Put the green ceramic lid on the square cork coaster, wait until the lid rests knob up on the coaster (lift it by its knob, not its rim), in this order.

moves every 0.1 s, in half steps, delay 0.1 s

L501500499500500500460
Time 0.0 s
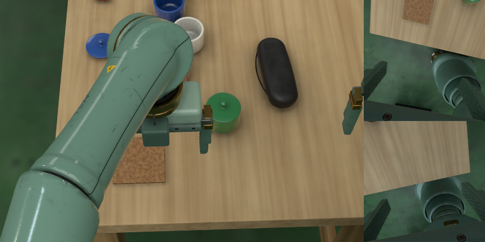C559 R575699361501600500600499502110e646649359 L491687346500600500600500502110e468625278

L508506512500500500460
L519518535500500500460
R501498499 L529532558500500500460
L537542572500498500462
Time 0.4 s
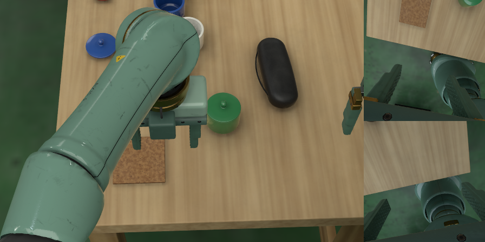C559 R574699361501600500600499502110e646649360 L494689351499600500600501502054e468625283

L541548576
L543552578e511518597
L540556578e504538595
L538560576e504550592
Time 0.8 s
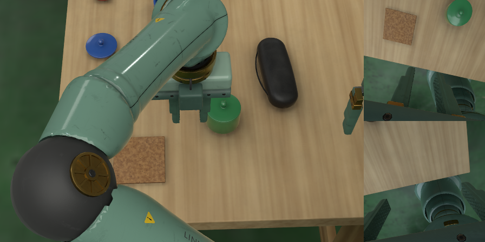C559 R575699361501600500600499502110e646649359 L503701369499600499600501502030e472625304

L538562574e510550587
L536564571503498500500e514552580
L534566566e514560574
L530566559e513564564
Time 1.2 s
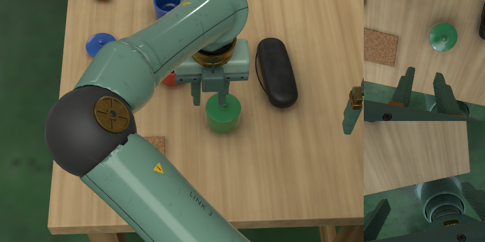C559 R575699361501600500600499502110e646649359 L511715385499600498600501502030e475635324

L522556547e512552549
L516542532e510536531
L509524516
L504510507503500500500
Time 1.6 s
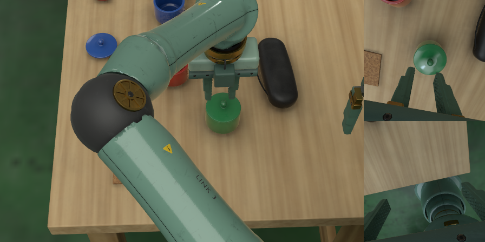C559 R575699361501600500600499502110e646649359 L516726394500600499600500502030e479646336

hold
hold
hold
hold
hold
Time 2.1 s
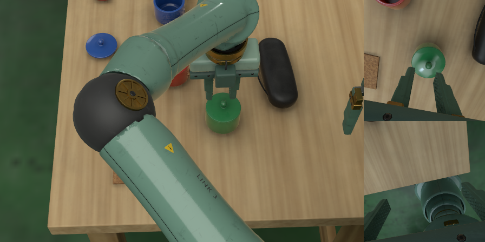C559 R575699361501600500600499502110e646649359 L516727395500600500600500502030e479647337

L499496499
hold
L500498497
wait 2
L507512502
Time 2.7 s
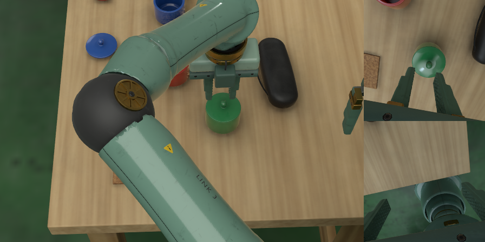C559 R575699361501600500600499502110e646649359 L516726394500600500600500502030e479647337

L513528505
L511536503
L504536502
L501530499
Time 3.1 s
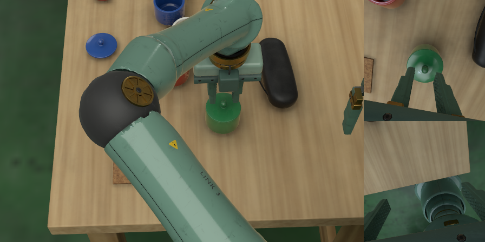C559 R575699361501600500600499502110e646649359 L518732395500600500600500502030e481649339

L500518497
L500508497
hold
L500500500
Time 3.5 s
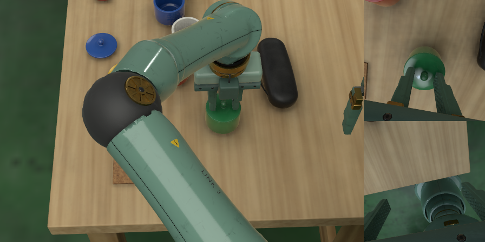C559 R575699361501600500600499502110e646649359 L518736395500600500600500502030e481651340

hold
L500498500500500500470
hold
hold
L501498499
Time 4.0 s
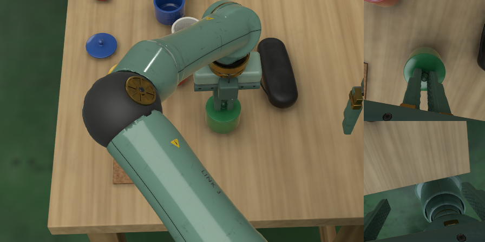C559 R575699361501600500600499502110e646649359 L518737395500600500600500502011e481651340

L501496499
L501488499
L500478497
L499472499
